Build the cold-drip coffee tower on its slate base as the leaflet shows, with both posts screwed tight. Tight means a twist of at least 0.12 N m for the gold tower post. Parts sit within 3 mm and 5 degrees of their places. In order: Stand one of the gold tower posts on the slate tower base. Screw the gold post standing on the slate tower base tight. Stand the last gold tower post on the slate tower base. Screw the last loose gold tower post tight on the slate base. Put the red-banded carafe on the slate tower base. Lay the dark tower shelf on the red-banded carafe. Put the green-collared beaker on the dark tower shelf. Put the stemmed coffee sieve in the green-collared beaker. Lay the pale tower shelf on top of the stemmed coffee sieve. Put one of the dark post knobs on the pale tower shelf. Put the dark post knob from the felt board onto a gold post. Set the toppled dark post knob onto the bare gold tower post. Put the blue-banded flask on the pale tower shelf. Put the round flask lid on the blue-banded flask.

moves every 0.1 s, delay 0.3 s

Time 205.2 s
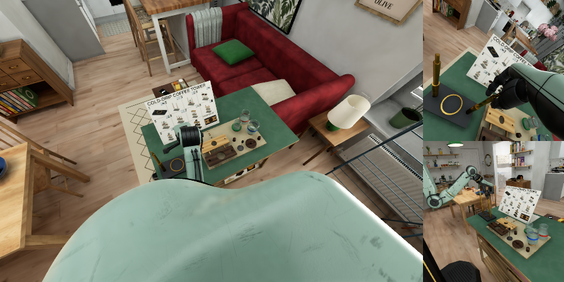C559 R468677355500600500462500593000t508548649i532563650m508553588r487550578e495663255

Rt511508498i496493497
Rt512509497i496492496
Rt512511496i496491496
Rt512512496
Rt511513496i497489496
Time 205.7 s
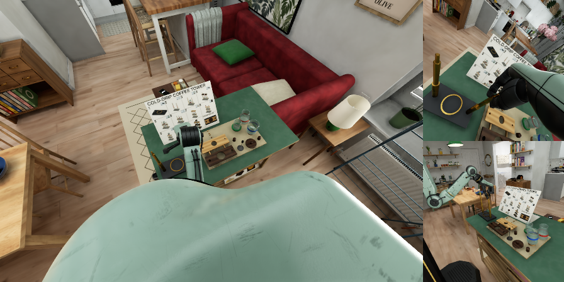C559 R468677355500600500462500593000t511545650i528566651m508553588r487550578e495663255

Rt511514495i499488496
Rt505499500i498502500
Rt503496500i499505500
Rt501496500i499505500
Rt497497500i502503500
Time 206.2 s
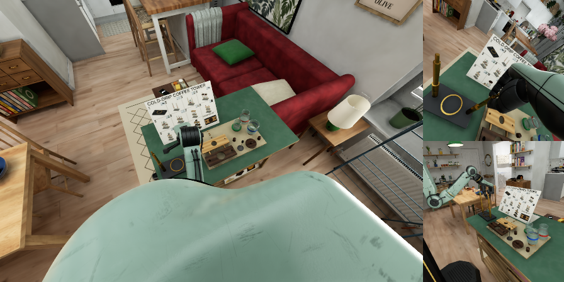C559 R468677355500600500462500593000t518542649i522569651m508553588r487550578e495663255

Rt491500500i507500500
Rt487505500i511496500
Rt488508500i511493500
Rt495508499i506493499
Rt504510499i499491498
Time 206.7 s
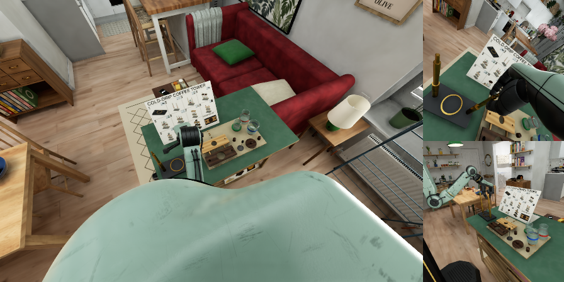C559 R468677355500600500462500593006t514538650i526574651m508553588r487550578e495663255

Rt510512499i494488497
Rt511512498i494488496
Rt512507499i496494498
hold
Rt513508498i497494497
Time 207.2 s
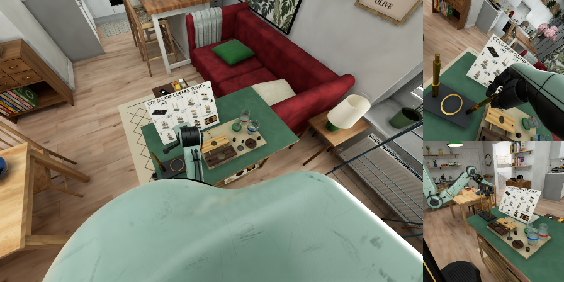C559 R468677355500600500462500593000t508548649i532563650m508553588r487550578e495663255

Rt513509497
Rt513511496i496492496
Rt512512496
Rt512513496i497489496
hold
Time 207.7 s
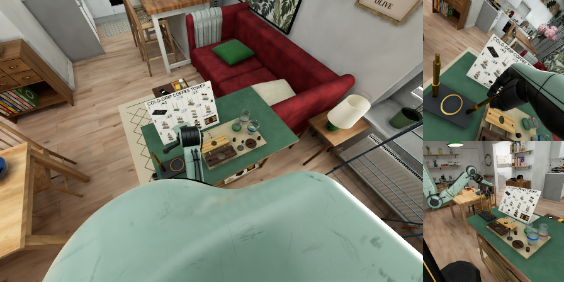C559 R468677355500600500462500593000t512545649i528566650m508553588r487550578e495663255

R500500500
Rt503498500i498503500
Rt502495500i498506500
Rt500496500i500505500
Rt494498500i505502500
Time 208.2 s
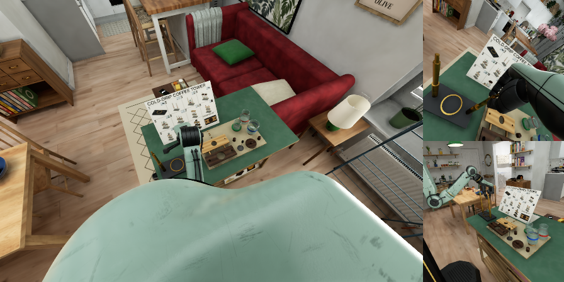C559 R468677355500600500462500593000t518542650i522569651m508553588r487550578e495663255

Rt489503500i510498500
Rt488507500i512494500
Rt492508500i508493500
Rt500509499i501491499
Rt508512498i496489497
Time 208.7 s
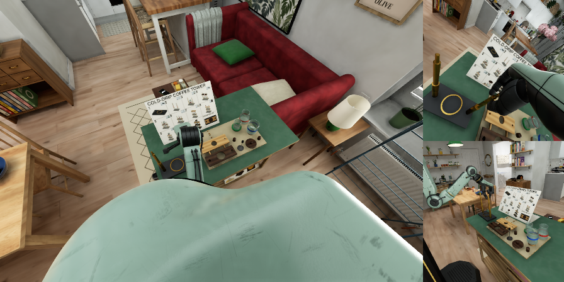C559 R468677355500600500462500593004t511540650i529573651m508553588r487550578e495663255

Rt511513498i494487496
Rt512507499i496493498
Rt512507499
Ri496494497
Rt512509497
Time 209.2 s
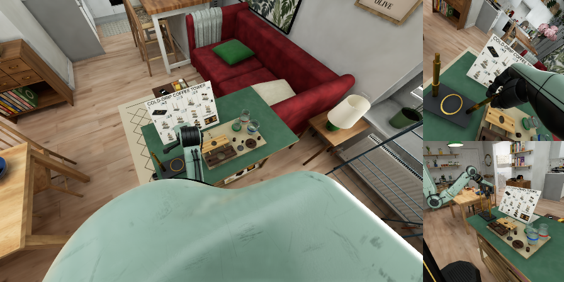C559 R468678355500600500462500593000t508548649i531563650m508553588r487550578e495663255

Rt512511496i496492496
Rt512512496i496491496
Rt512513496
Ri498489496
Rt509515495
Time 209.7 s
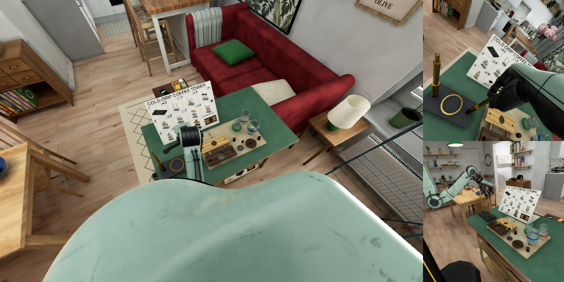C559 R468678355500600500462500593000t513544649i526567651m508553588r487550578e495663255

Rt503499499i498502500
Rt502496499i499505500
Rt501496500i499505500
Rt496497500i503503500
Rt490501500i508500500
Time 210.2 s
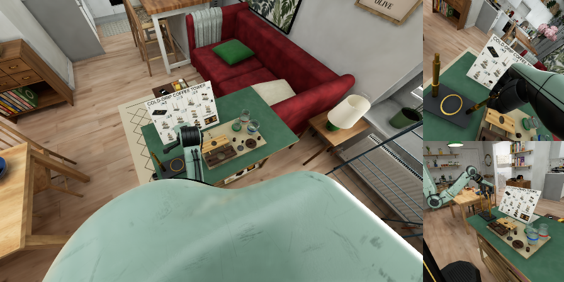C559 R468678355500600500462500593002t519541649i521571651m508553588r487550578e495663255

Rt487505500i512495500
Rt489508500i511493500
Rt496509500i504492499
Rt505511499i497490498
Rt511513498i494488496
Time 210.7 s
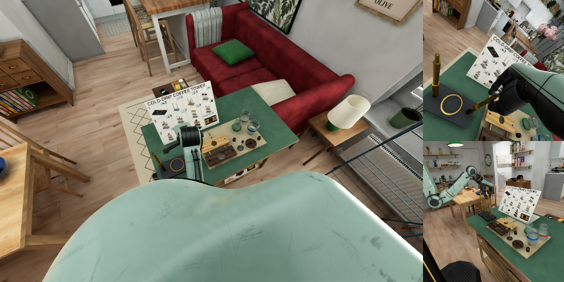C559 R468677355500600500462500593004t510540649i529573651m508553588r487550578e495663255

Rt513508499i495492498
Ri497494498
Rt512507499i497494498
Rt512509498i497493497
Rt512510497i496492496
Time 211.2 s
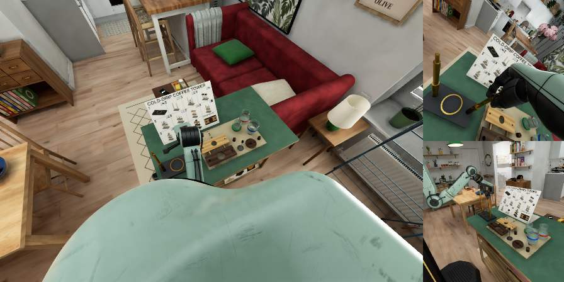C559 R468677355500600500462500593000t509547649i530564650m508553588r487550578e495663255

Rt512511496i496492496
Rt512512496i496491496
R500500500t512514495
hold
Rt504500499i498502500
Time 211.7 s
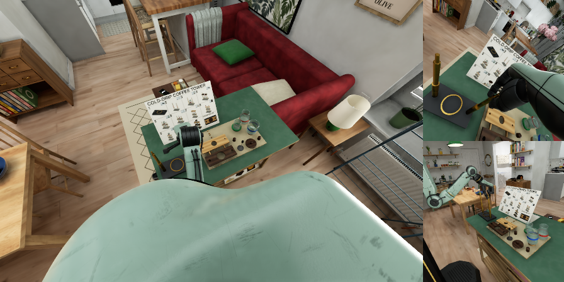C559 R468678355500600500462500593000t513543649i526567651m508553588r487550578e495663255

Rt503497500i498504500
Rt502496500i498506500
Rt499497500i501504500
Rt493499500i506501500
Rt488504500i511496500
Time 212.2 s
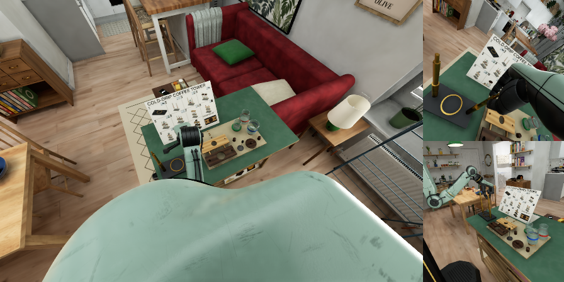C559 R468678355500600500462500593003t519540649i521572651m508553588r487550578e495663255

Rt487507500i511493500
Rt493508500i507493500
Rt502510499i500491498
Rt509512499i495488497
Rt511513498i494488496
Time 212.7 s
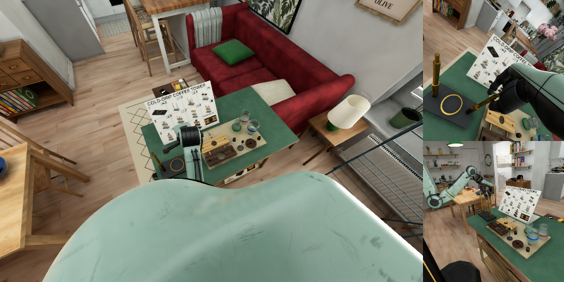C559 R468678355500600500462500593002t508541650i532571651m508553588r487550578e495663255

Rt512507499i496494498
hold
Rt513508498i497494497
Ri497493497
Rt512511496i496492496
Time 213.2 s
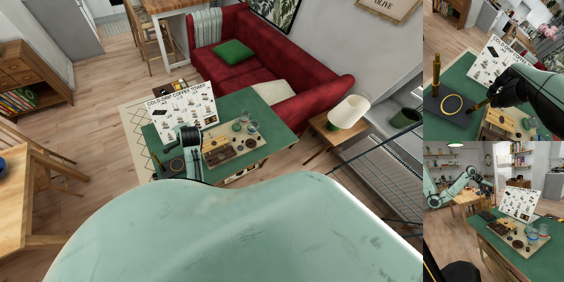C559 R468678355500600500462500593000t508547649i530563650m508553588r487550578e495663255

Rt512512496i496491496
Rt512513495
Ri498489496
Rt509515495
Rt503499500i498503501
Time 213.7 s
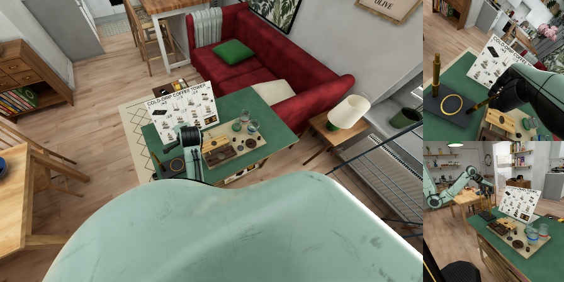C559 R468678355500600500462500593000t514543650i524568650m508553588r487550578e495663255

Rt502496499i499506500
Rt500496500i500506500
Rt495498500i504503500
Rt490502500i510499500
Rt487506500i512494500
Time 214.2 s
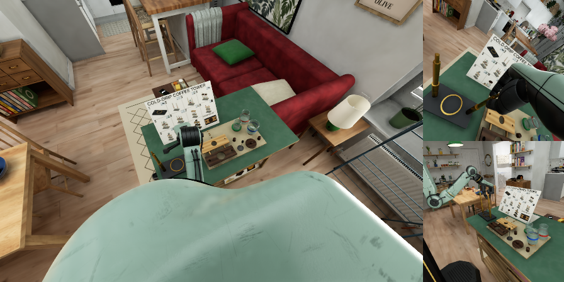C559 R468678355500600500462500593003t520540649i521572651m508553588r487550578e495663255

Rt490508500i509492500
Rt498509500i502492499
Rt507511499i496489497
Rt512513498i494487496
Rt513508499i496493498
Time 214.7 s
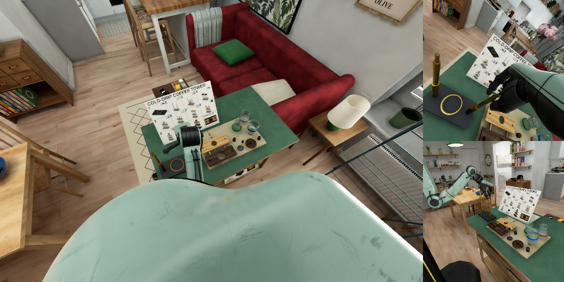C559 R468678355500600500462500593000t505544650i534568651m508553588r487550578e495663255

hold
Rt512508498i497494497
Ri496493496
Rt512510496i496492496
Rt512512496i496491496
